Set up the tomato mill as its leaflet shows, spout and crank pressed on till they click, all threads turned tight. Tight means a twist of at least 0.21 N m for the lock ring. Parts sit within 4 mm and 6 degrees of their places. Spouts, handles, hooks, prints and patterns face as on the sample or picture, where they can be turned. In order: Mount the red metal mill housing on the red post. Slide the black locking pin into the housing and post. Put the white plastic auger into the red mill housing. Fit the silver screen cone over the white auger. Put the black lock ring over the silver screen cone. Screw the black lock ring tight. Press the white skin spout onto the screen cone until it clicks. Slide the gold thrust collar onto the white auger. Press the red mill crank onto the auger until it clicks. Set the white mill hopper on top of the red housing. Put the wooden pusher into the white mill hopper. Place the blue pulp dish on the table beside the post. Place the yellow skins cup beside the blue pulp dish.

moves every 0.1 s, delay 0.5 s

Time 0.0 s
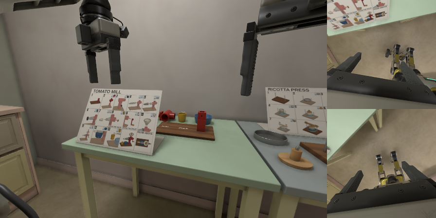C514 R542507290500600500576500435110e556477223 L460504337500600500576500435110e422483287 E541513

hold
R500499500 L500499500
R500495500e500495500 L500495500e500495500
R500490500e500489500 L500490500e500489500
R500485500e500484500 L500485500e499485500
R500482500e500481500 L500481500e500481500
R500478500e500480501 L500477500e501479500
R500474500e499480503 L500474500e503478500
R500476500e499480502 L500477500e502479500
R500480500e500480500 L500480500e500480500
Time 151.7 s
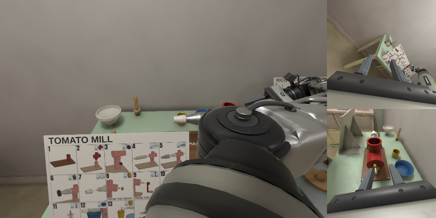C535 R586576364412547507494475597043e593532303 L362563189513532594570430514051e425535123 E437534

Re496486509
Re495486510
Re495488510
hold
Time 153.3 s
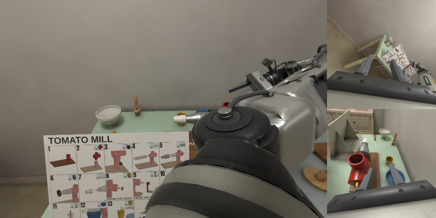C535 R570567380414550505490473596043e586519315 L362563189513532594570430514051e425535123 E437534

Re511516492
Re510517493
Re509518494
Re508519494
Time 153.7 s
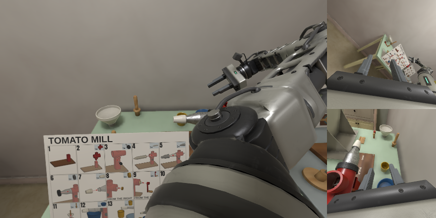C535 R550567388420560501478468592043e580511320 L362563189513532594570430514051e425535123 E437534

Re507520495
R495502500501499499504e505517497
R476505504503496495500e499505502
R457509506504494492500e494497510
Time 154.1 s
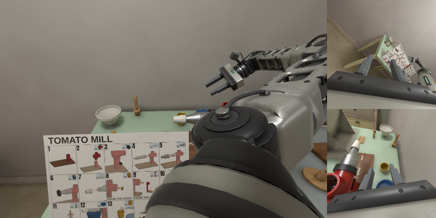C535 R549567388420560502478467592043e584517318 L362563189513532594570430514051e425535123 E437534

R448512505505493490500e492494511
R448513503506493490500
R449514500506493491500
R449515498506493491500
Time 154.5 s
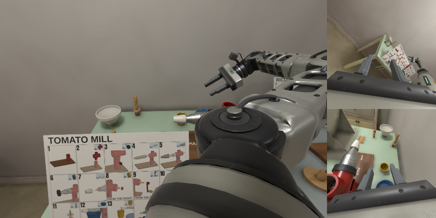C535 R547567389421561502476466591047e586525316 L362562189513532594570430514051e425535123 E437534

R450516497505493491500
R450516495505493491500
R450516494506493491500e481502521
R451516492506493491500e479506522
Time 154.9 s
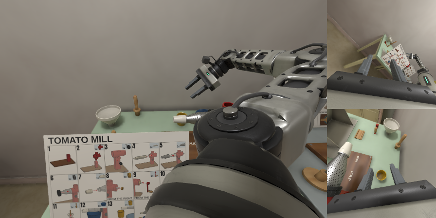C535 R525573390430572499461464585047e583523321 L362563189513532594570430514051e425535123 E437534

R451515491505493492500e476508523
R451515490505493492500e473512524
R451515489506493491500e471520524
R452515488506493491500
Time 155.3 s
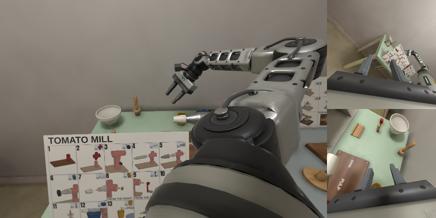C535 R503580388441581498447463577047e576520329 L362563189513532594570430514051e425535123 E437534

R452514487506493491500
R452515486506493491500
R452515485506493491500
R453514485506493490500
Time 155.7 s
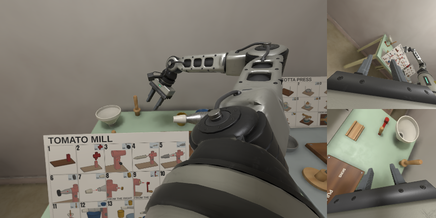C535 R481587383453588499434465567047e565524339 L362562189513532594570430514051e425535123 E437534

R453514485506493490500
R453515484506492490500
R453515483507491490500e441516498
R454515483507491489500e440510493
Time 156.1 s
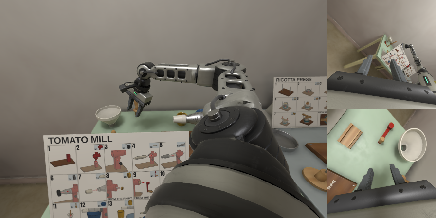C535 R459593377465594503423470556047e548537349 L362563189513532594570430514051e425535123 E437534

R455515484508490488500e437506488
R459515486508489487500
R467515490508489487500
R477514494508491488500
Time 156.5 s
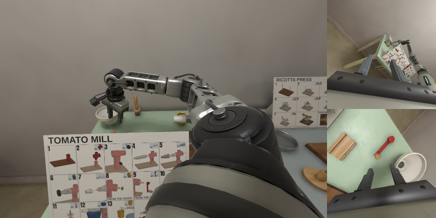C535 R436600369481598509412479542047e517552351 L362563189513532594570430514051e425535123 E437534

R488514498506494492500
R496512501503496496500
R499508502
R499504500
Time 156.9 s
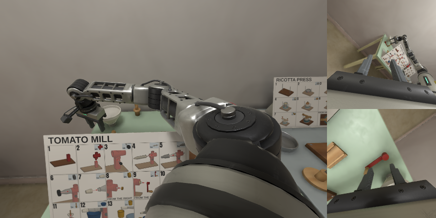C535 R420606363496598518404491527047e497553346 L362563189513532594570430514051e425535123 E437534

R500502500
hold
hold
hold
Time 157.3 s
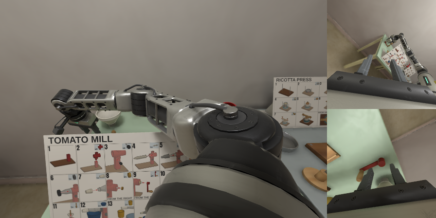C535 R415612363505597525402500519047e484554340 L362563189513532594570430514051e425535123 E437534

hold
Re499493502
Re498487503
Re498485503
Re498484503
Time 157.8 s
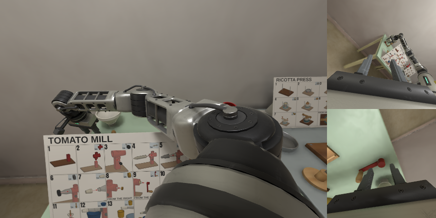C535 R415613363505597525402500519047e484555340 L362563189513532594570430514051e425535123 E437534

Re497486502
Re497487501
Re498486501
hold
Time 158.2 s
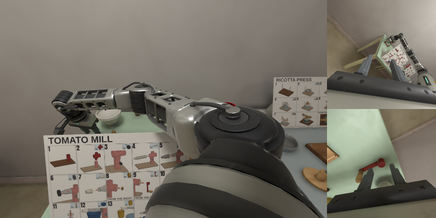C535 R415613363505597525402500519047e484552340 L362563189513532594570430514051e425535123 E437534

hold
hold
hold
hold
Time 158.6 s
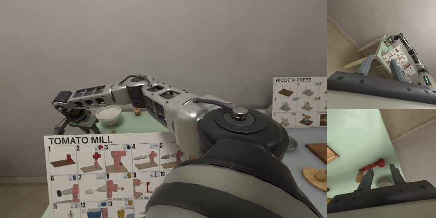C535 R415613363505597525402500519047e483546341 L362563189513532594570430514051e425535123 E437534

R500506502
R501513504
R501518504
R501518504
R501516504
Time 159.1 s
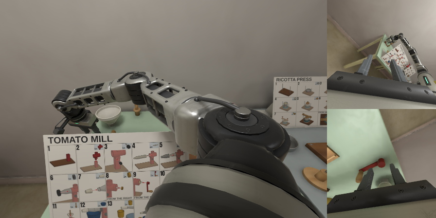C535 R415612363505597525402500519047e483543341 L362562189513532594570430514051e425535123 E437534

R501512504
R500506502
R500502500
hold
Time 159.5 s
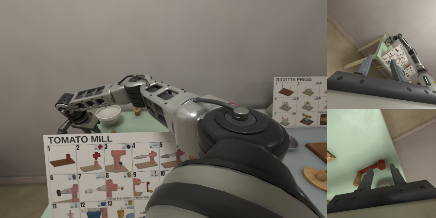C535 R415617364505597525402500519047e482546340 L362562189513532594570430514051e425535123 E437534

R500500500500500500460
R500500500500500500460
R500500500500500500465
hold
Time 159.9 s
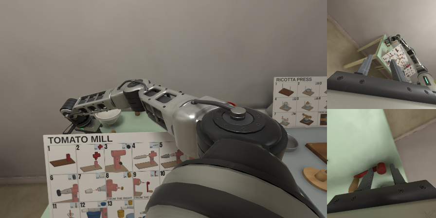C535 R416622365505597525402500519047e481548339 L362562189513532594570430514051e425535123 E437534

hold
hold
R500489500
R500477500
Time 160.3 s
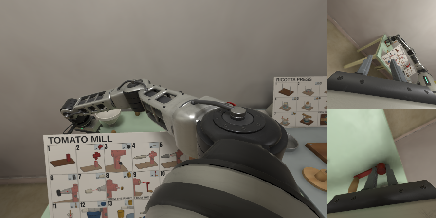C535 R416622365505597525402500519024e481548339 L362562189513532594570430514051e425535123 E437534

R500465499497500500500
R499457497493500501500
R500452498490500502500
R501451499488500502500
R501455499489500502500
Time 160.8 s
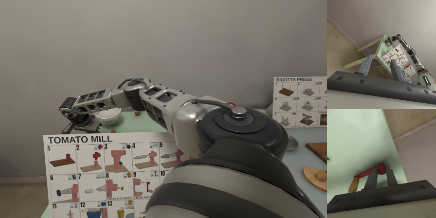C535 R416619365505597525402500519024e482547340 L362562189513532594570430514051e425535123 E437534

R500461498491500502500
R499469497493500501500
R498478497495500501500
R498488498
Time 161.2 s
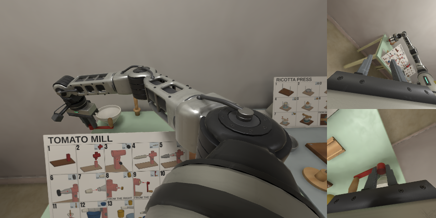C535 R416600365502599514402500519024e484540343 L362562189513532594570430514051e425535123 E437534

hold
hold
hold
B500500497
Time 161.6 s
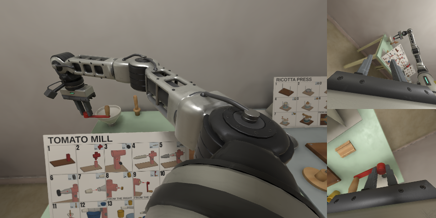C535 R415584364500600501402500519024e485533343 L362562189513532594570430514051e425535123 E437534

B500500489
B500500477
R501500501 L500500501 B500500465
R502500502 L500500502 B500500455
B500500446
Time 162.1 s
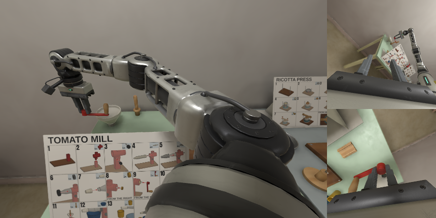C535 R415582363500600500402500519024e484532343 L362562189513532594570430514051e425535123 E437534

B500500438
L500500501 B500500431
R501500500 B500500427
B500500425
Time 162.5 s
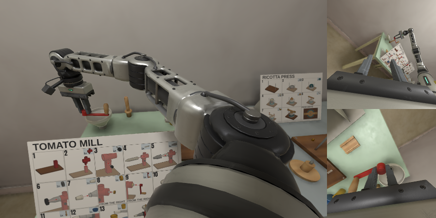C535 R415582363500600500402500519024e483532343 L362562189513532594570430514051e427535121 E437534

B500500425
R500500500 B500500426
B500500429
B500500435
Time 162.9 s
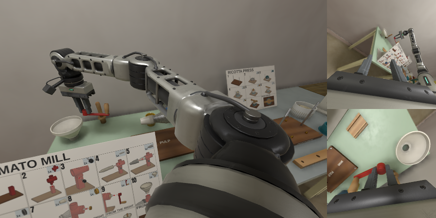C535 R416582364500600500402500519024e482532342 L362562189514532594570430514051e428535121 E437534

R500500499500500499500 B500500442
B500500451
R499500499 L500500499 B500500461
B500500472
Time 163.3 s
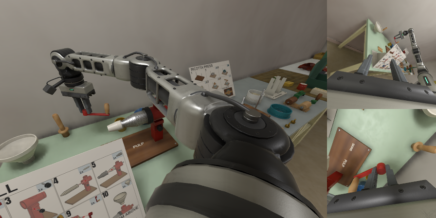C535 R416582364499600500402499519024e482532343 L362562189514532594570430514051e427535121 E437534

B500500483
R498499499 L500500498
hold
hold
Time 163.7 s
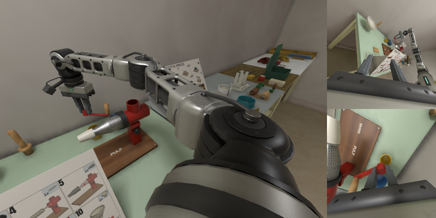C535 R416582364500600500402500519024e483532343 L362562189514532594570430514051e426535122 E437534

hold
hold
R505495504
R510490510499499502500
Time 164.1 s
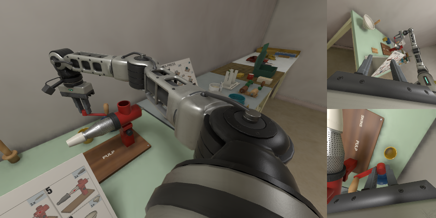C535 R415582363500600500402500519024e484532343 L362562189513532594570430514051e425535123 E437534

R517485517498498507500
R523483523497497512500
R528481527495497515500
R531480528495496516500
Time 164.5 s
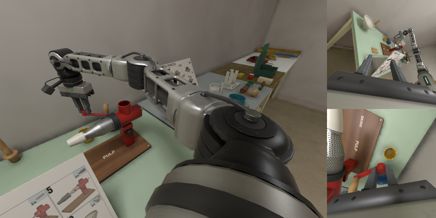C535 R415582363500600500402500519024e484532343 L362562189513532594570430514051e425535123 E437534

R533480527495495517500
R535480524494495519500
R537482521494495521500
R539485517493494524500
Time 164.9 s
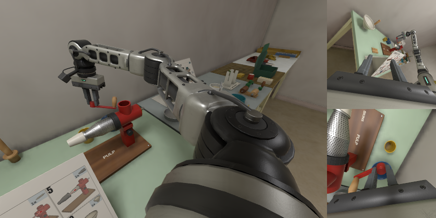C535 R424575372487599496402488516024e495531348 L362562189513532594570430514051e425535123 E437534

R540491510492493525500
R540498504492493526500
R539508498492493526500
R538516494492493525500
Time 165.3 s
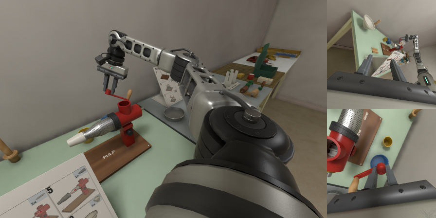C535 R439566384461591486408462511024e516532353 L362562189513532594570430514051e425535123 E437534

R536524492493494524500
R534528492494494523500
R530529491494494521500
R525527490494495520500
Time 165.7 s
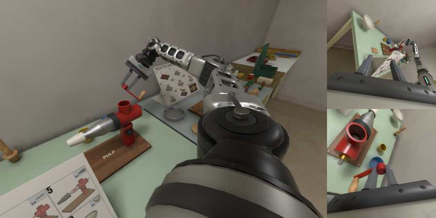C535 R456564387432568471428431509024e539536352 L362562189513532594570430514051e425535123 E437534

R518520491495495519500
R511513493496496516500
R503507494497497510500
R498502494499499506500
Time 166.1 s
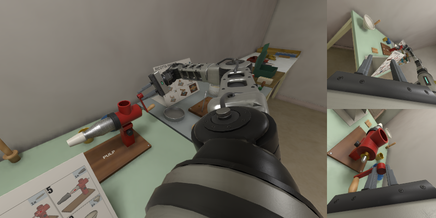C535 R472575384417537458455412512024e553536347 L362562189513532594570430514051e425535123 E437534

R497500495500499503500
hold
R499500499
hold
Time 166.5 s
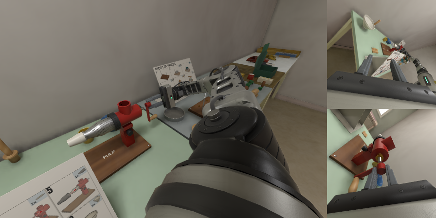C535 R479583381414512451477404517024e549541349 L362562189513532594570430514051e425535123 E437534

R500500500
hold
hold
R497501497499501501500
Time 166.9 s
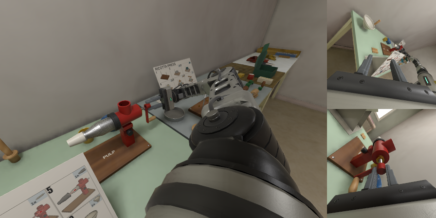C535 R479584379414508450481403518024e548542349 L362562189513532594570430514051e425535123 E437534

R494501495
R493500494
R493500494
R494500493
R494500494
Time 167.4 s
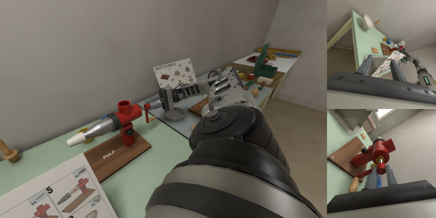C535 R478584379414508450481403518024e548542349 L362562189513532594570430514051e425535123 E437534

R495500496
R497500497
R498500498
hold
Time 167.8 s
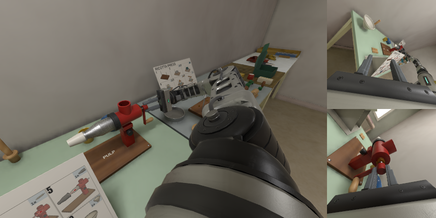C535 R475584376413507451482403519024e549541349 L362562189513532594570430514051e425535123 E437534

hold
R497500498
R495500496
R492501494
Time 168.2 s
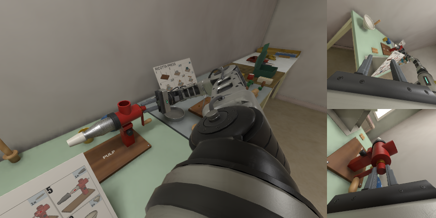C535 R474584375413507450482403518024e549541348 L362562189513532594570430514051e425535123 E437534

R489501491
R486501488500499500500
R482502486 L498501498
R480503484499497500500
R478504482
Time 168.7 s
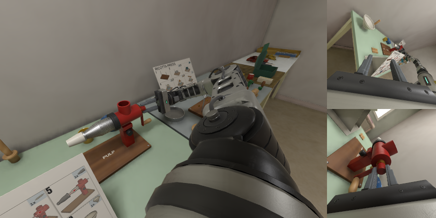C535 R473584374413507451482403518024e549540348 L362562189513532594570430514051e425535123 E437534

L497503498
hold
hold
hold
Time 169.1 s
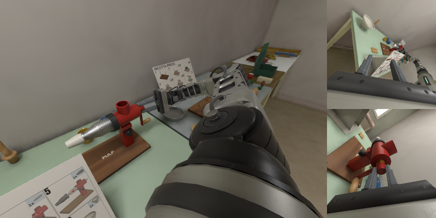C535 R472583374413508452482403518024e550539348 L362562189513532594570430514051e424535122 E437534

R486505489498499502500
R493504494497500503500 L496503499
R498503498498501502500 L497502500
R500501500
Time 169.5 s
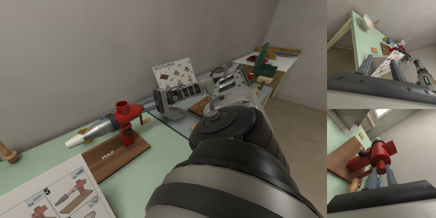C535 R471583373413508452482403517024e550539347 L362562188513532594570430514051e424535122 E437534

R502501502
R505500505 L499500502
R505500505 L500500502
hold
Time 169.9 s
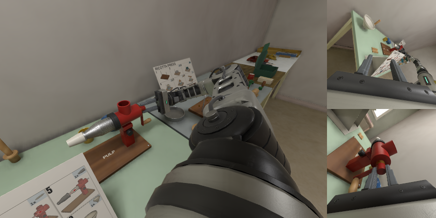C535 R473584374412505452484403519024e550540348 L362562189513532594570430514051e425535123 E437534

hold
R501500501
R499500499 L500500499
R499500499 L500500499
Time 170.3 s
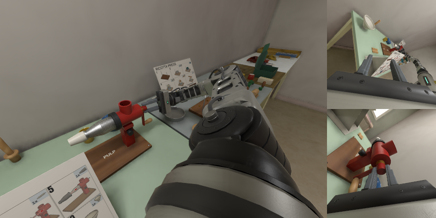C535 R475584375412505452484403519024e550541348 L362562189514532594570430514051e425535123 E437534

hold
hold
R500500500499500500517
hold
hold
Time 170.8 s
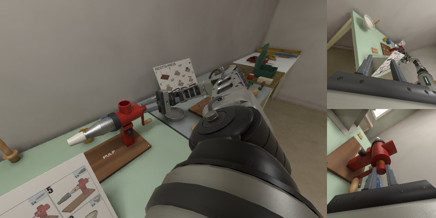C535 R474584375412505453484403519024e550540348 L362562189513532594570430514051e425535123 E437534

hold
R504500502
R512500506
R519499510
R521499511
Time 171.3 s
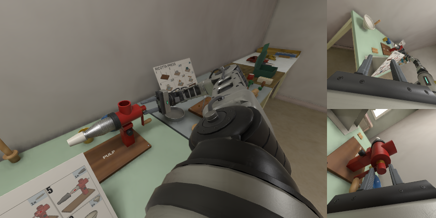C535 R474584375412505453484403520041e550540348 L362562189513532594570430514051e425535123 E437534

R518496510
R512491507500501500500
R504483504500505500500
R495474500500509500500
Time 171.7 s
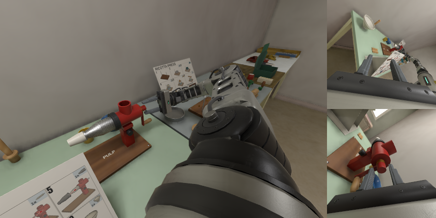C535 R476584376412505453484403520041e550540348 L362562189513532594570430514051e425535123 E437534

R491469498500513500500e531475485
R492470498500516500500
R495475500500519501500
R499481503500522500500
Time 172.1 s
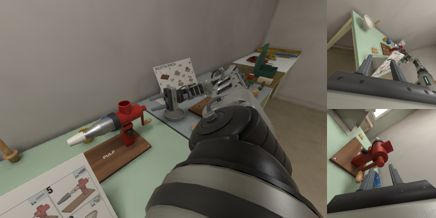C535 R484582380412505453484403520041e551540348 L362562189513532594570430514051e425535123 E437534

R500487505500522500500
R500490506500519500500
R499492506500514500500
R500493505500510500500
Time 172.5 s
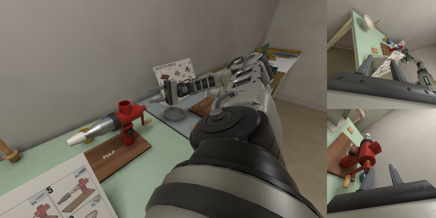C535 R481569380405505471488403523041e563530342 L362562189513532594570430514051e425535123 E437534

R500495503500506500500
R500497501
hold
hold
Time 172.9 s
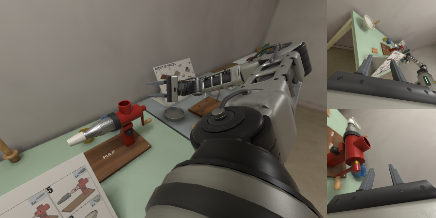C535 R480563382400504502496403525041e573522332 L362562189513532594570430514051e425535123 E437534

hold
B500500495
B500500487
B500500477
